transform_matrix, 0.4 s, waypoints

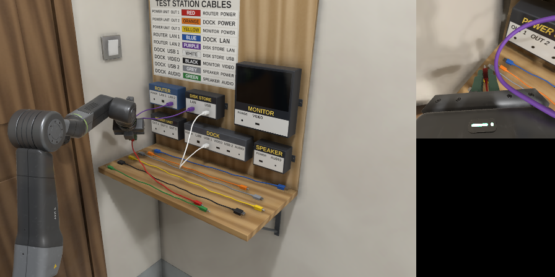R 638 285 902, 51 48 -71, 68 -73 0, 11. Base. Camera -201 -777 1426, 72 58 -37, 63 -78 0
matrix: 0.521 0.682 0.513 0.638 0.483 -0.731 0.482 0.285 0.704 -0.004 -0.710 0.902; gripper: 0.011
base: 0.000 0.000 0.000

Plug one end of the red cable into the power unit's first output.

matrix: 0.687 0.330 0.647 0.676 0.119 -0.930 0.348 0.286 0.717 -0.162 -0.678 0.906; gripper: 0.000
